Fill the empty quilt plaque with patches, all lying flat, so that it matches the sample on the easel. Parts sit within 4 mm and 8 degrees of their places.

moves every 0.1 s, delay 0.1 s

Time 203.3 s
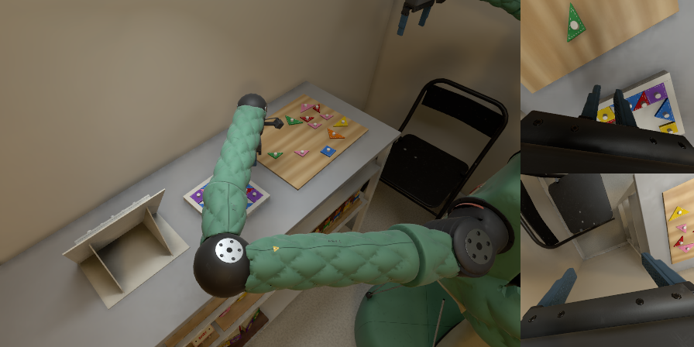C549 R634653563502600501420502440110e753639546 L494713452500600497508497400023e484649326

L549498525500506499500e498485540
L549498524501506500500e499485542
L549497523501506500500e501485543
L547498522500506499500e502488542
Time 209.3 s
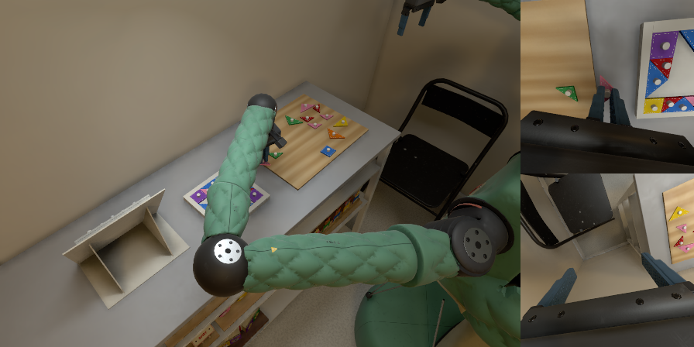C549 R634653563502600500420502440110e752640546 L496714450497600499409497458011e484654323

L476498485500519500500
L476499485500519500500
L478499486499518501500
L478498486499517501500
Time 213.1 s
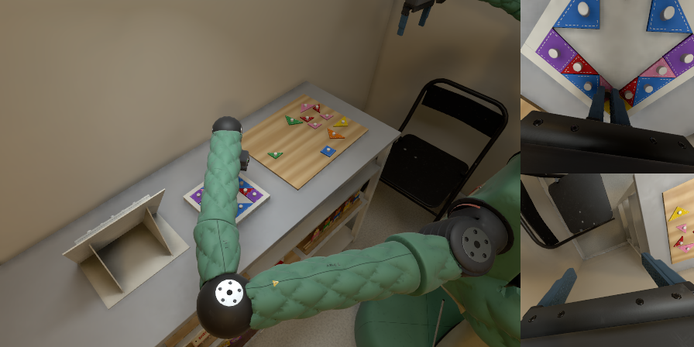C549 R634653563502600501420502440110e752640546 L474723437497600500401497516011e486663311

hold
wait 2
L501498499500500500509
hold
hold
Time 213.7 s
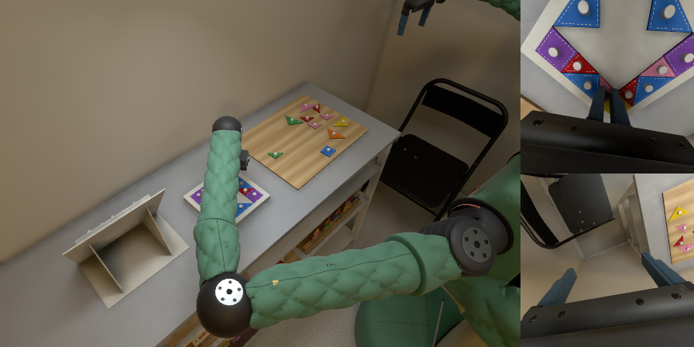C549 R634653563502600501420502440110e752640546 L474723437497600500401497516011e485663311

hold
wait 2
L502494500
L502488500
L503481502500500501500
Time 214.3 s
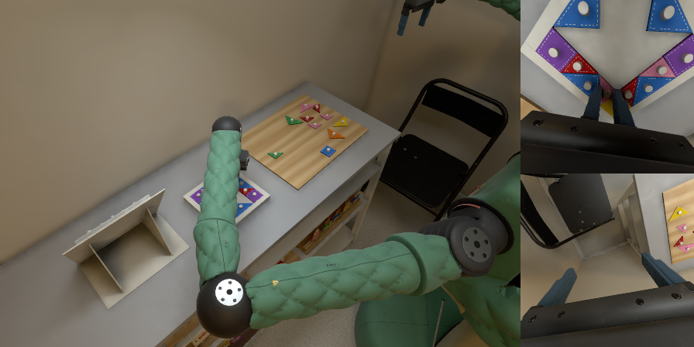C549 R634653563502600501420502440110e752640546 L474722437497600500401497516020e486663311

L504479503500499501500
L508480507500498501500
L512485511500497500500e497488516
L518491516500496500500e496487521
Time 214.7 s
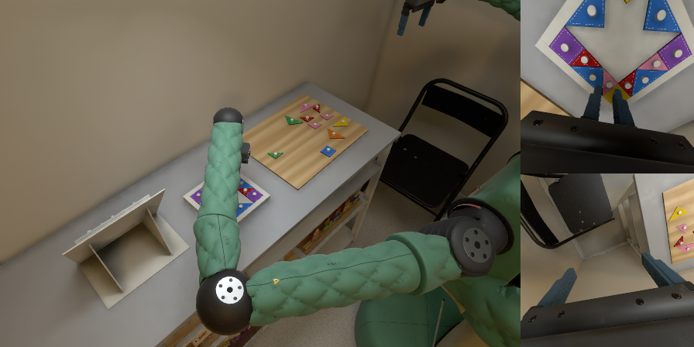C549 R634653563502600501420502440110e753640546 L476715439496600500401496515020e485661312

L522495520500495500500e495488526
L528498526500494500500e494488532
L532498530500492500504e494486536
L536498534500491500500e495484542
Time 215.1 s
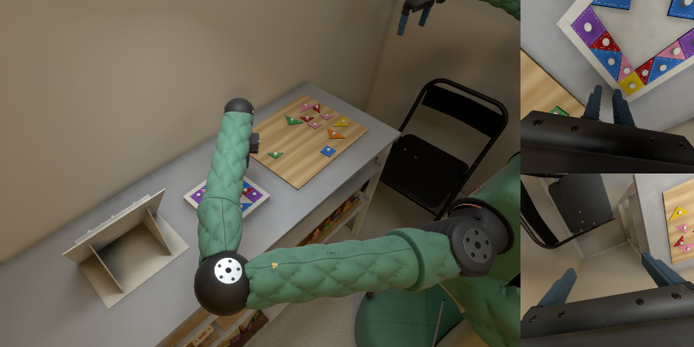C549 R634653563502600501420502440110e752640546 L484713447497600500400497508020e484656320

L537498535500491500500e496484544
L538499535501491500500e497486545
L539498535501491500500e498486547
L539499536500491500500e499486550
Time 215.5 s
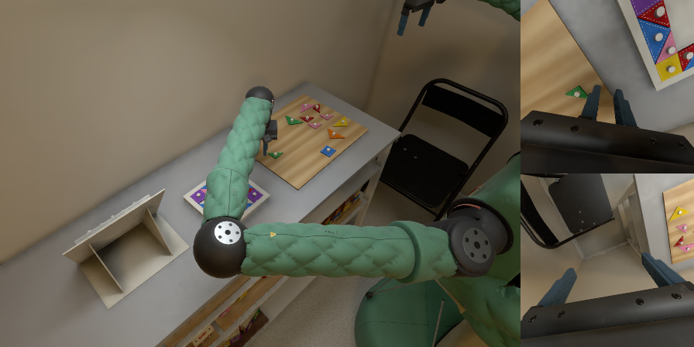C549 R634653563502600500420502440110e752640546 L498713461496600499400496495024e483650336

L538499535500491500500e501487551
L539499537500490500503e503487552
L539498536501490500500e505488552
L538498535501491500500e507489551
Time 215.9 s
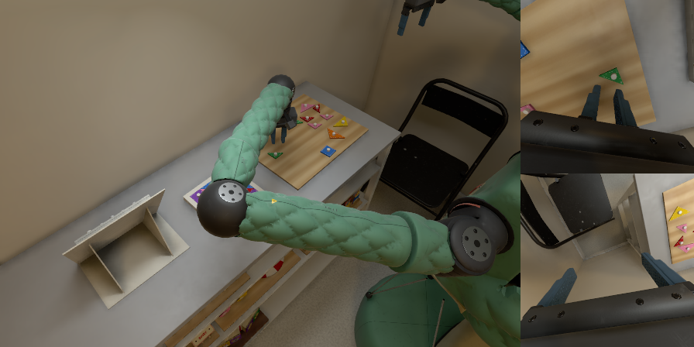C549 R634653563502600500420502440110e753640546 L514713477496600498402496481024e483644355

L539498535501491499497e509490552
L537499534500491499500e510492551
L537498535500491500500e512493552
L535498533501491500500e513494549
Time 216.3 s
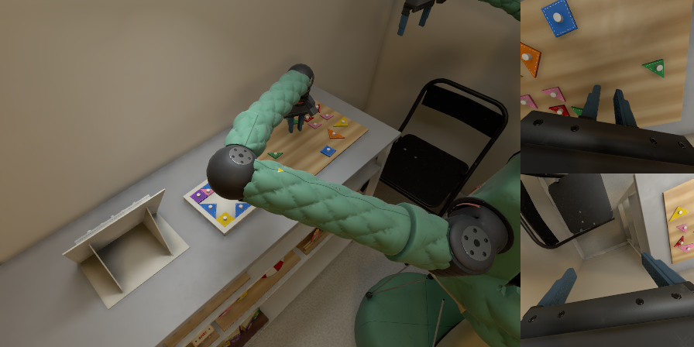C549 R634653564501600500420501440110e753640546 L530713492497600498405496468023e487638374

L533499530501492500500e514495545
L527499525501493500500e513497539
L523500521501494500500e511500534
L517504515500496500500e508503527
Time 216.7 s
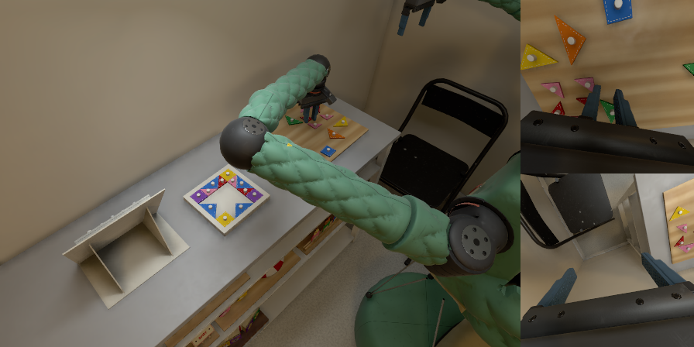C549 R634654564501600500420501440110e753640546 L544713505497600498410496457023e492634391

L513509511500497499500e506506523
L507513506
L504514503501499500500
L501513500
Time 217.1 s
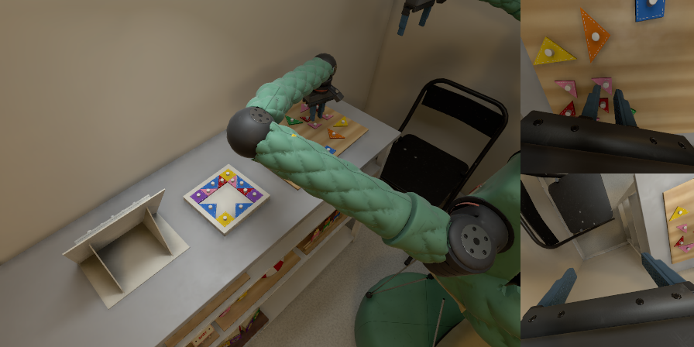C549 R634654564501600500420501440110e753639546 L549717511497600497412496453023e495635399

L501510499
L500509498
L500510498
L499508499
